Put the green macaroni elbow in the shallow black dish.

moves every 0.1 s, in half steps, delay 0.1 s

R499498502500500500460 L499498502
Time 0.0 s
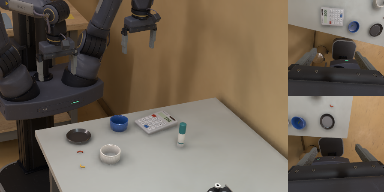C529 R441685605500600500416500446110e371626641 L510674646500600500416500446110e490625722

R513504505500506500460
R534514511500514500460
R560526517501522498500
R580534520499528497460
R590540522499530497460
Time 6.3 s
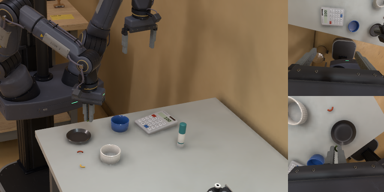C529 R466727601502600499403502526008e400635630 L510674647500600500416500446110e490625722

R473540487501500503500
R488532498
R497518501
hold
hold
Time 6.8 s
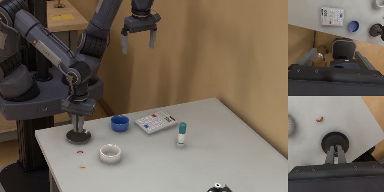C529 R460736597500600500403500526008e399637628 L510674646500600500416500446110e490625722

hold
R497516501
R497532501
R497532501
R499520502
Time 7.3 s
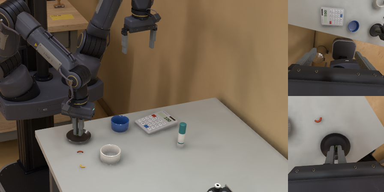C529 R459740597500600500403500526008e400638627 L510674647500600500416500446110e490625722

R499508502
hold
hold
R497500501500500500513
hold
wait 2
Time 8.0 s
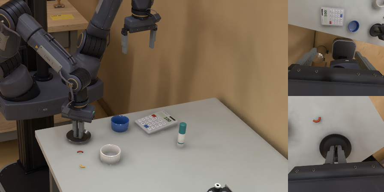C529 R459742597500600500403500526012e402639626 L510674647500600500416500446110e490625722

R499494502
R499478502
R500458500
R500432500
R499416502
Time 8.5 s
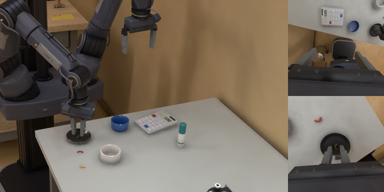C529 R459738597500600500403500526021e400637627 L510674646500600500416500446110e490625722

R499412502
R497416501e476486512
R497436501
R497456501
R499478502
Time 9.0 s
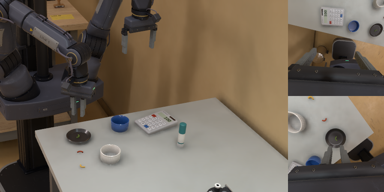C529 R459717597500600500403500526021e394633632 L510674647500600500416500446110e490625722

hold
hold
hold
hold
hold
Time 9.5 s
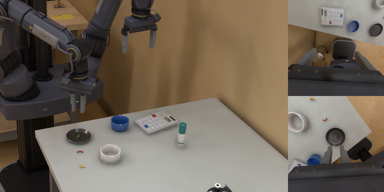C529 R459714597500600500403500526021e393632632 L510674646500600500416500446110e490625722

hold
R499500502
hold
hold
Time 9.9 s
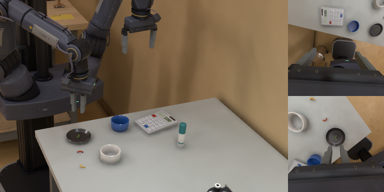C529 R460715597500600500403500526021e393632632 L510674647500600500416500446110e490625722

hold
hold
hold
hold
hold
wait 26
done
